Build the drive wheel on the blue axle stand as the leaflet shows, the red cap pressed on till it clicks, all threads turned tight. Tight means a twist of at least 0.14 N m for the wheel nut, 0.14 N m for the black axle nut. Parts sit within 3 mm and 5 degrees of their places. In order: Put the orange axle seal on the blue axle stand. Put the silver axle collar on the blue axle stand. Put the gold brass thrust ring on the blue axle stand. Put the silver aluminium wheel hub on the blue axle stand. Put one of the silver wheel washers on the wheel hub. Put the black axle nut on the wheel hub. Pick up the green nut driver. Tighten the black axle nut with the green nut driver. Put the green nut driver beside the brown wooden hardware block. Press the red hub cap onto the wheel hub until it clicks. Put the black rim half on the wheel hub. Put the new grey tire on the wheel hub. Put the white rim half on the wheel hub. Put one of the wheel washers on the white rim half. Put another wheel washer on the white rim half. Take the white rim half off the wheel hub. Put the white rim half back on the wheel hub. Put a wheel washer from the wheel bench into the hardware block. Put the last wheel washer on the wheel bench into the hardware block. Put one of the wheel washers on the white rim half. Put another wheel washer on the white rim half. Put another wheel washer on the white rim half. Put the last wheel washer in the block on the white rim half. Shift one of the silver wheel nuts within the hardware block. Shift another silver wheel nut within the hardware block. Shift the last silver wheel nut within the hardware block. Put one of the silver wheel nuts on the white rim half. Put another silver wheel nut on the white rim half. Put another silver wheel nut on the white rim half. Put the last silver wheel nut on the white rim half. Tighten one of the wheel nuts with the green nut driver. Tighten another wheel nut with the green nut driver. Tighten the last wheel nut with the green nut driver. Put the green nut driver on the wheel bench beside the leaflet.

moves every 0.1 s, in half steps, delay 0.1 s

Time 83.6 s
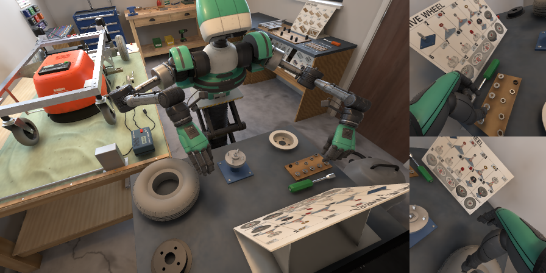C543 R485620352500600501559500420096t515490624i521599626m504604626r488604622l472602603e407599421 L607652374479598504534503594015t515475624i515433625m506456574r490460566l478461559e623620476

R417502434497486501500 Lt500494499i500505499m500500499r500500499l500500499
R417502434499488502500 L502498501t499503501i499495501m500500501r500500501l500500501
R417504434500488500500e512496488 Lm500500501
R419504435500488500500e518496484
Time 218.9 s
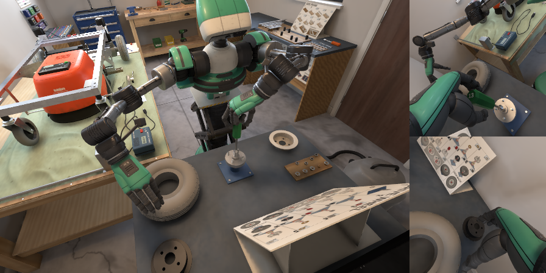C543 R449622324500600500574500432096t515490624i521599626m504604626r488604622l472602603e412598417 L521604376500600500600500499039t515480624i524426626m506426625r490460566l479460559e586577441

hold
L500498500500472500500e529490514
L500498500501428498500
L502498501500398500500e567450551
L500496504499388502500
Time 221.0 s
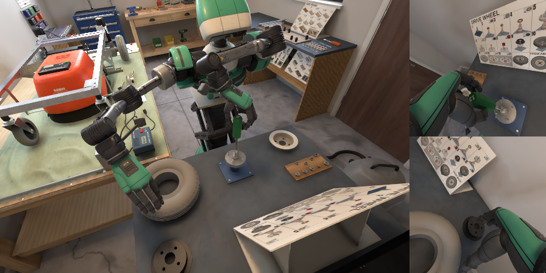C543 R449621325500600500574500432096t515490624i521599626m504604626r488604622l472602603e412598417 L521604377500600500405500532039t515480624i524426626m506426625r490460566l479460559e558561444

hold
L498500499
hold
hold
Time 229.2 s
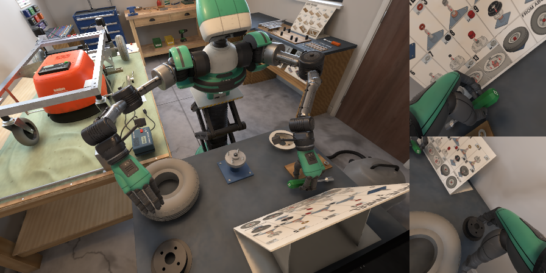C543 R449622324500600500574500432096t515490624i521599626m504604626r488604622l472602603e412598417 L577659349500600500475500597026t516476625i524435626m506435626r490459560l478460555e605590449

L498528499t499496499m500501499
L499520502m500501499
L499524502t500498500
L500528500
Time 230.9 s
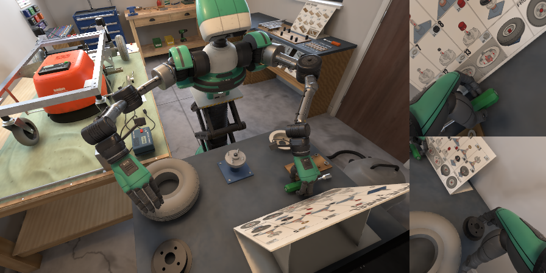C543 R449622325500600500574500432096t515490624i521599626m504604626r488604622l472602603e412598417 L576665350500600500475500597037t515481624i523429625m506428625r490459561l478460556e604595448

Lt500500501i500499500r500501503
Lt500497500r500500502l501500501
Lr500500502l501500501
hold
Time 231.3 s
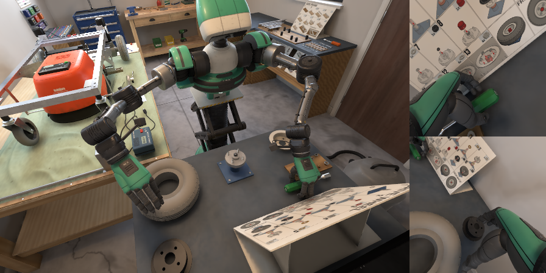C543 R449621325500600500574500432096t515490624i521599626m504604626r488604622l472602603e412598417 L576665349500600500475500597046t515485625i524424625m506424625r490460565l478460558e604595448

L500498500l500501501
L500490500
L499478502
L499466502
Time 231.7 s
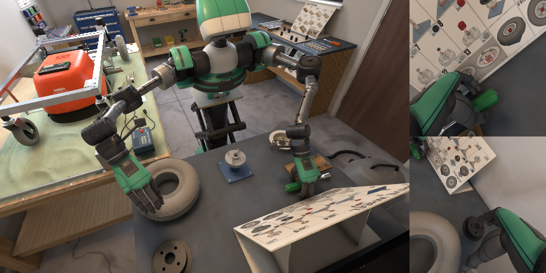C543 R449622324500600500574500432096t515490624i521599626m504604626r488604622l472602603e412598417 L576665349500600500475500597044t516483624i523424625m506424625r490460566l479461559e604594448

L500456500e503472503
L502454501
L502462501
L500478500
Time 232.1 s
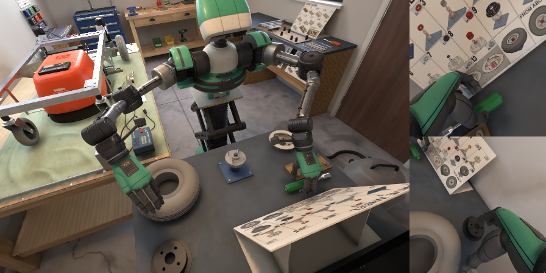C543 R449622324500600500574500432096t515490624i521599626m504604626r488604622l472602603e412598417 L576657349500600500475500597044t516483624i523424625m506424625r490460566l478461559e605590449

hold
hold
hold
L500490515500508500500
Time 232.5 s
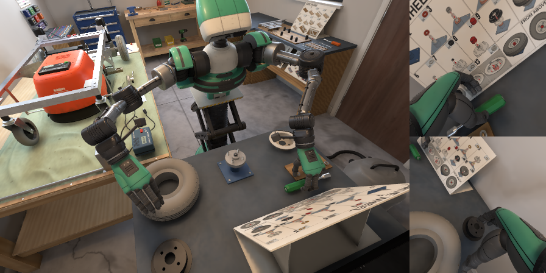C543 R449622324500600500574500432096t515490624i521599626m504604626r488604622l472602603e412598417 L576654349500600500475500597044t516483624i523424625m506424625r490460566l478461559e605589449

L499476532500518500500
L501462548498526499500
L501456559500532500500
L501450564500536500500
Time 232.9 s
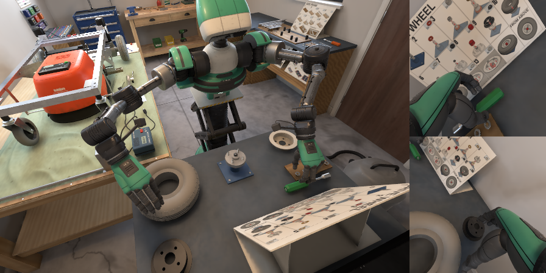C543 R449622324500600500574500432096t515490624i521599626m504604626r488604622l472602603e412598417 L577649356500600499488501599044t516483624i523424625m506424625r490460566l478461559e611586454

L500450565500538500500
L500450565500538500500e539480556
L500450565502538501500
L499450567502536501500
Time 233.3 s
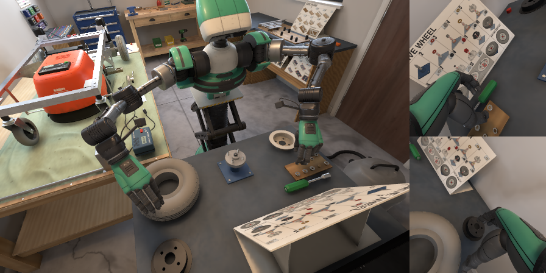C543 R449622324500600500574500432096t515490624i521599626m504604626r488604622l472602603e412598417 L577639370500600499515501599044t516483624i523424625m506424625r490460566l478461559e622583466

L499450567502536501500
L498452565503536499500
L500454561503536499500
L499462548502528501500
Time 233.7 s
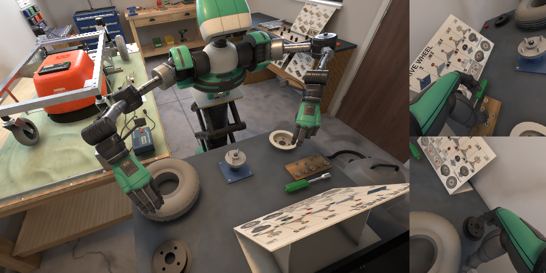C543 R449622324500600500574500432096t515490624i521599626m504604626r488604622l472602603e412598417 L577629383500600500539500592044t516483624i523424625m506424625r490460566l478461559e628582477

L500472535502520501500
L500486520502512501500
hold
hold
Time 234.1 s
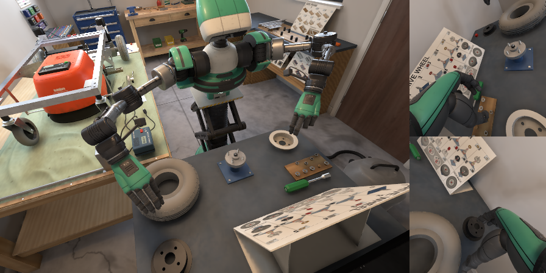C543 R449622324500600500574500432096t515490624i521599626m504604626r488604622l472602603e412598417 L578624389500600500551500586044t516483624i523424625m506424625r490460566l478461559e631582483

hold
hold
R499496502 L499498502
Re499508497 L499496502e500502500
Re501516494 Le503512499
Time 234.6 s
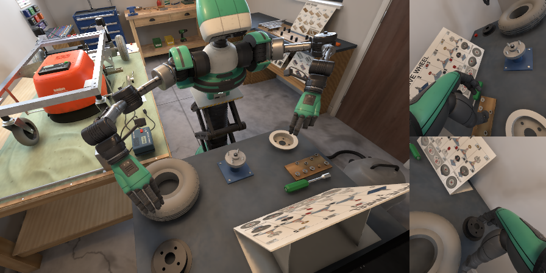C543 R449621325500600500574500432096t515490624i521599626m504604626r488604622l472602603e412598417 L578624389500600500551500586044t516483624i523424625m506424625r490460566l478461559e631582483

R500500500e502526490 Le504524495
Re502526490 Le504526495
Re503532488 Le505532493
Re504532486 L500494500498500499500e505532493
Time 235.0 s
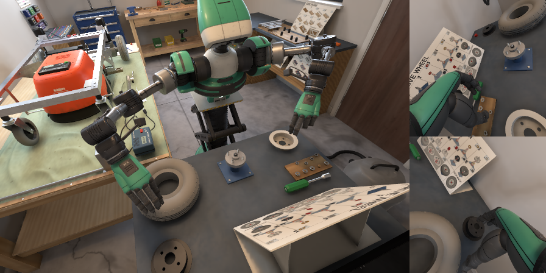C543 R449622324500600500574500432096t515490624i521599626m504604626r488604622l472602603e412602415 L577624389500600501551500586044t516483624i523424625m506424625r490460566l478461559e631586482

Re506534485 Le506534492
R502498501e506534485 Le504534491
Re506530485 L499498502e505530489
R500502500e507526488 Le501528492
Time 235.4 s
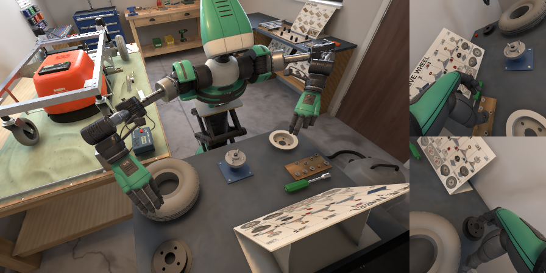C543 R449621324500600500574500432096t515490624i521599626m504604626r488604622l472602603e413609412 L577623389500600499551500586044t516483624i523424625m506424625r490460566l478461559e632593480

R500498500e507518490 L500498500e503520493
R499500502e502512494 Le503512493
hold
hold
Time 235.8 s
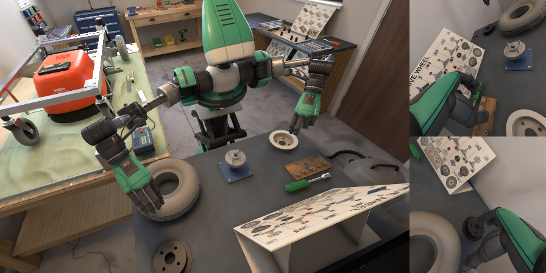C543 R449621324500600500574500432096t515490624i521599626m504604626r488604622l472602603e414614410 L578624389500600500551500586044t516483624i523424625m506424625r490460566l478461559e633597479

hold
hold
hold
L500502500
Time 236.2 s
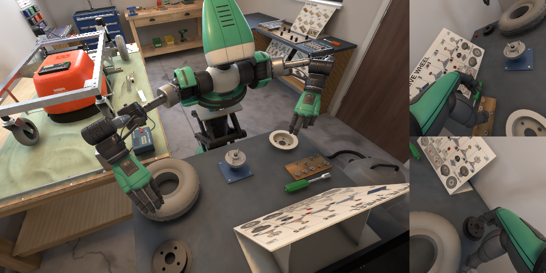C543 R449621325500600500574500432096t515490624i521599626m504604626r488604622l472602603e414614410 L578624389500600500551500586044t516483624i523424625m506424625r490460566l478461559e633597479

R497500501 B500500501
R493500506500502500500 B501499503
R487500510 B501498505
R484500511500502500500 B502497508
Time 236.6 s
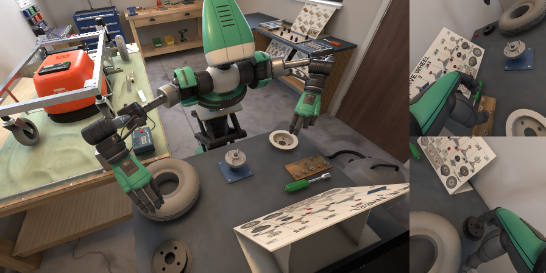C543 R449621325500600500573500432096t515490624i521599626m504604626r488604622l472602603e414614410 L578624389500600500550500586044t516483624i523424625m506424625r490460566l478461559e633597479

R479500513500504500500 B502496510
R475500517500506500500 B503496512
R470500522500506500500 B504495514
R467500524500506500500 B504495516
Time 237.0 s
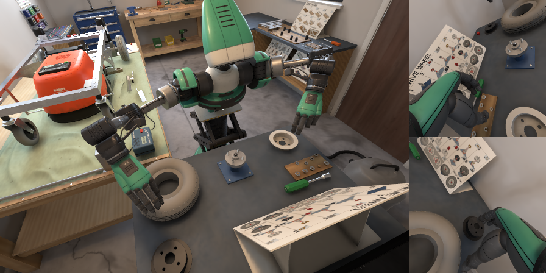C543 R448622325500600500573500432096t515490624i521599626m504604626r488604622l472602603e411614410 L580624390500600500548500588044t516483624i523424625m506424625r490460566l478461559e632597481

R466500526500506500500 B504494518
R460500527500508500500 B504493519
R457498532500508500500 B505492521
R454500532503510499500 B506492522
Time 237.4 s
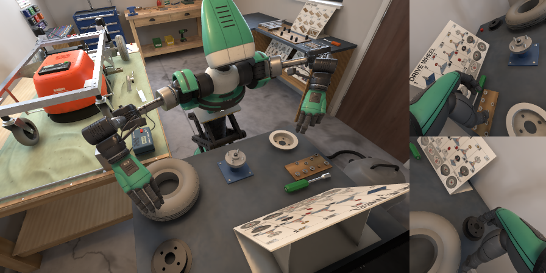C543 R449621325500600499573500432096t515490624i521599626m504604626r488604622l472602603e408615409 L584624392500600500543500590044t516483624i523424625m506424625r490460566l478461559e632597485

R454500534503510499500 B506492523
R453498533500510500500 B506492523
R452498537500508500500 B506492524
R448498538500508500500 B506492525
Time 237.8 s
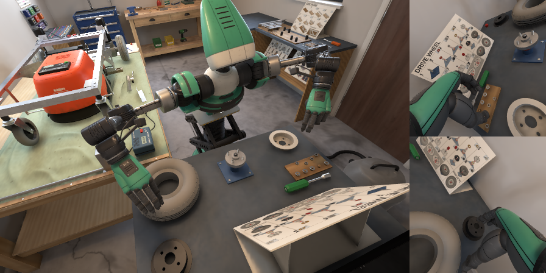C543 R448622324500600500573500432096t515490624i521599626m504604626r488604622l472602603e404613408 L589624393500600500537500593044t516483624i523424625m506424625r490460566l478461559e630598490

R450500537500510500500 B506491525
R449500536500510500500 B506491525
R452500535500510500500 B506491525
R451500534502510501500 B506492524
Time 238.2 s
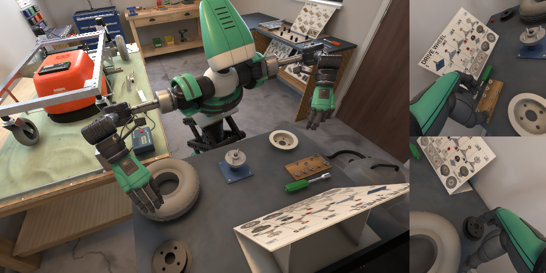C543 R448622325500600500574500432096t515490624i521599626m504604626r488604622l472602603e401610409 L594624396500600500530500595044t516483624i523424625m506424625r490460566l478461559e629598495

R454500535502510501500 B506492523
R456498534501508498500e476496547 B505492522
R458498530501508498500 B505493521
R459498528500508500500 B505493520
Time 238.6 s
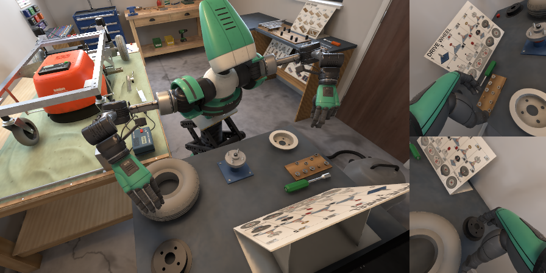C543 R449622325500600500574500432096t515490624i521599626m504604626r488604622l472602603e399608409 L599624399500600500524500597044t516483624i523424625m506424625r490460566l478461559e626597500

R464500527500508500500 B505494518
R469500523500506500500 B504494516
R471500520501506501500 B503495514
R475498518 B503495513
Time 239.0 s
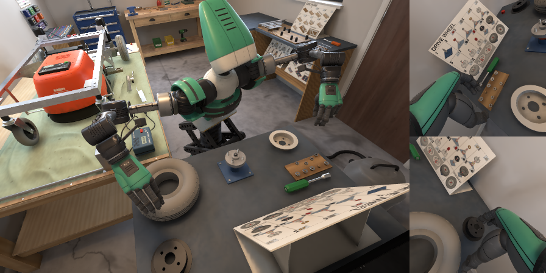C543 R449622324500600500573500432096t515490624i521599626m504604626r488604622l472602603e399607410 L603624401500600500519500598044t516483624i523424625m506424625r490460566l478461559e625598504

R479498516500504500500 B502496511
R483500512 B502497508
R489500509500502500500 B501498505
B501499503
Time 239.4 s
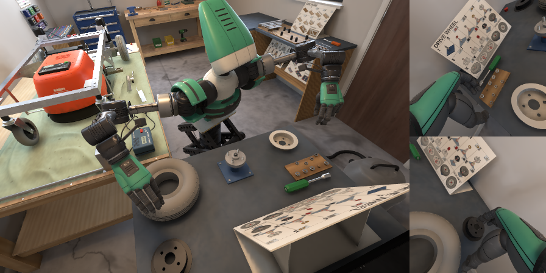C543 R449622324500600500574500432096t515490624i521599626m504604626r488604622l472602603e399607409 L604624402500600500516500599044t516483624i523424625m506424625r490460566l478461559e623597506

R497500503
hold
hold
R500498500
hold
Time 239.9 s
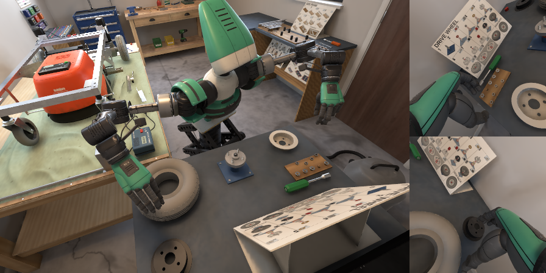C543 R449622324500600500574500432096t515490624i521599626m504604626r488604622l472602603e399607409 L605624403500600500515500599044t516483624i523424625m506424625r490460566l478461559e623597506

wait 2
Ri501504499
Rt500499500i501505499r500489501l500497502
Rt500498500i502505499m501501500r500457491l503473506
Rt500498499i502504499m502502500r502442467l506445493
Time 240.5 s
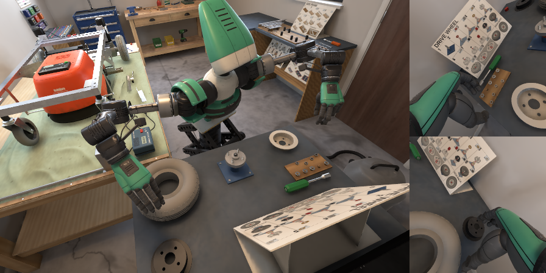C543 R449622324500600500574500432096t515490624i521602625m504604626r488596623l472600605e399607409 L605624403500600500515500599044t516483624i523424625m506424625r490460566l478461559e623597506

Rt500498499i502503499m502503500r503453450l507443464
Rr502480459l505467454
Rt500499500r501496480l501493466
Rr500500494
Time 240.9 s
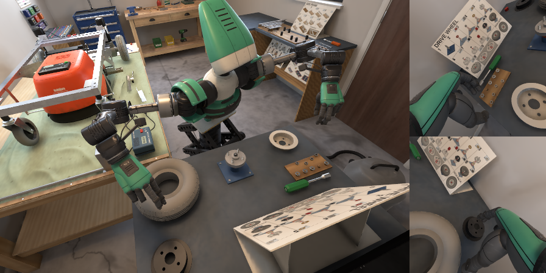C543 R449622324500600500574500432096t515488623i523605625m506606626r490539572l479537568e399607409 L605624403500600500515500599044t516483624i523424625m506424625r490460566l478461559e623597506

Rr500500498
Rt500506502i500499501m500499500r500501496l500500498
R506504489500504500500t500511502i500493501m500493500
R513514470500512500500t500512501i500488501m500488500
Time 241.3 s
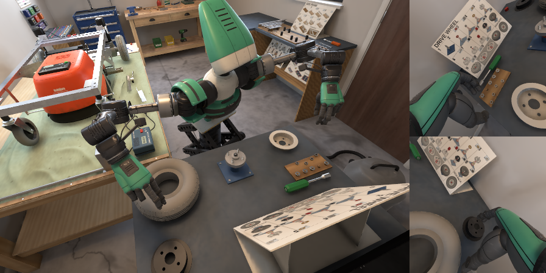C543 R449622324500600500574500432096t515491624i523603625m506606626r490540567l478539560e399607409 L605624403500600500515500599044t516483624i523424625m506424625r490460566l478461559e623597506

R523526446500520500500t500511500i500488500m500489500
R532534425500528500500t500509499i500490499m500489499
R538538414500532500500t500510500i500490500m500488500
R542542409497534500500t500513500i500488500m500488500
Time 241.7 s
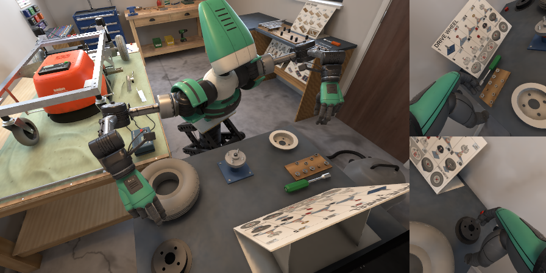C543 R453627312500600501562501422069t515505624i523588625m506591625r490540566l478539560e402606402 L604624403500600500515500599044t516483624i523424625m506424625r490460566l478461559e623597506

R542542407497534500500t500511500i500489500m500488500
R542542407497534500500t500504500i500499500m500498500
R541542405499536501500t500498500i500499500m500499500
R541542405497536500500t500502500i500498500m500496500
